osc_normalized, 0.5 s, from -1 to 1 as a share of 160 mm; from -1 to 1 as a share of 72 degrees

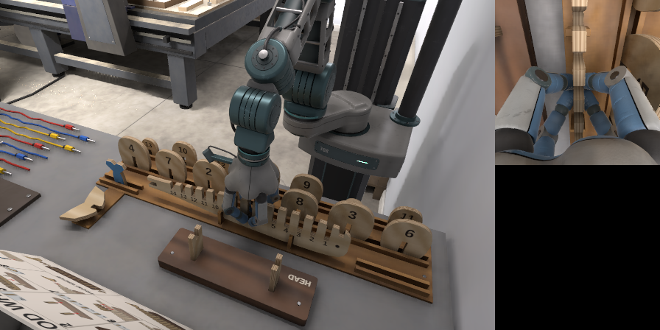R 518 -78 51, 0 0 -100, -77 64 0, 12, tips 0 -15 156, 16 0 157, 0 16 156, -15 0 156. Base. Camera 950 130 578, -69 -35 -63, -47 88 3

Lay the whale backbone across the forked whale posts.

[0.155, 0.015, 0.532, 0.000, 0.000, 0.000, 1.00, 0.000, 0.000, 0.000, 0.000, 0.000, 0.000, 0.000, 0.000, 0.000, 0.000, 0.000, 0.000, 0.000, 0.000, 0.000]
